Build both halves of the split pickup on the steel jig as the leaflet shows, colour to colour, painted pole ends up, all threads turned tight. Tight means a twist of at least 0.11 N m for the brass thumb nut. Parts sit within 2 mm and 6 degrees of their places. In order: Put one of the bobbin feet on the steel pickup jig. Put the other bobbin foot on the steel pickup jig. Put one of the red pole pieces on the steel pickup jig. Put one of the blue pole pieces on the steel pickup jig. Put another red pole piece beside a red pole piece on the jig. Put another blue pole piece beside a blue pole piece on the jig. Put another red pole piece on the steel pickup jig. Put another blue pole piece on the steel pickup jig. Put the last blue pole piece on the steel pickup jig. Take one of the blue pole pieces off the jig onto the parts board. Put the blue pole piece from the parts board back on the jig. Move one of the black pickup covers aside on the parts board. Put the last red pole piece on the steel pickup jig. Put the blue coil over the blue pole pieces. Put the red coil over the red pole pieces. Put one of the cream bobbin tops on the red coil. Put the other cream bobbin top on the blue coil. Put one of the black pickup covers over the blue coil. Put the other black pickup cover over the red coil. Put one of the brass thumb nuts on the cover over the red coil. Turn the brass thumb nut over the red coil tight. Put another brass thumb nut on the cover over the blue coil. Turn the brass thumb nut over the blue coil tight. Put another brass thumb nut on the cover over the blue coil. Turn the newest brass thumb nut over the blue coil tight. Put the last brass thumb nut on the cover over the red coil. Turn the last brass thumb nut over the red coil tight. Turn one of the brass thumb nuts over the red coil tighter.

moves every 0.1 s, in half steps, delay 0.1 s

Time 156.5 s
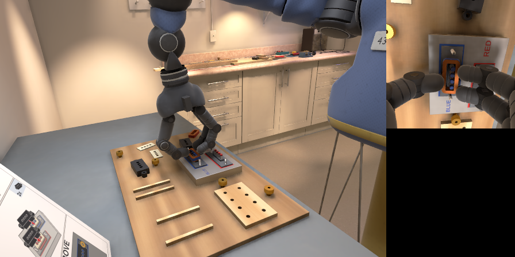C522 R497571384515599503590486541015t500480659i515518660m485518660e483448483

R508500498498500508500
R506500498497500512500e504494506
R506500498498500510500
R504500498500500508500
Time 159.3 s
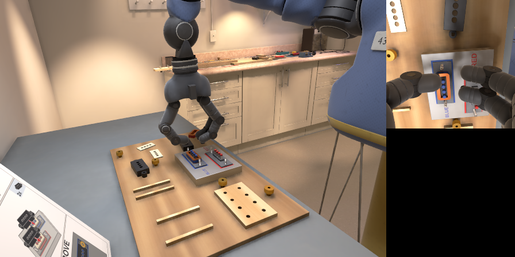C522 R497567394504600500596496527023t500477659i515522660m485522660e489445496

R501502618502550504500
R501506618504548504500
R499512608502546502500e569548611
R500518592502540502500
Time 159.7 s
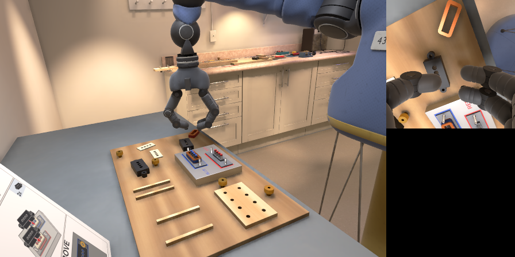C522 R496567420501600499599498490023t500477659i515522660m485522660e503453524

R501522570504530502500
R500526544504518502500
R501522520504510500500
R502514506
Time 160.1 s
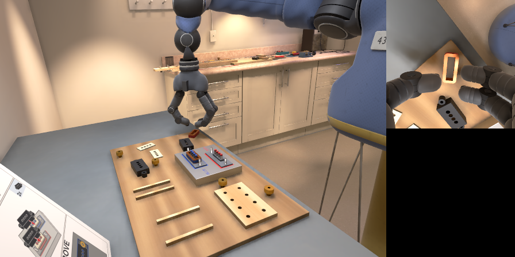C522 R496573437500600499594500466023t500477659i515522660m485522660e513463540

R502506500
hold
hold
hold
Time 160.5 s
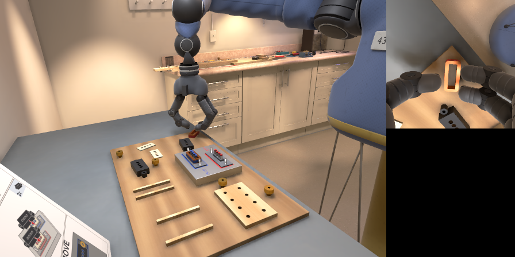C522 R496575438500600500594500465023t500477659i515522660m485522660e513463540

R506500498
R510504498
R510506496
R506506498
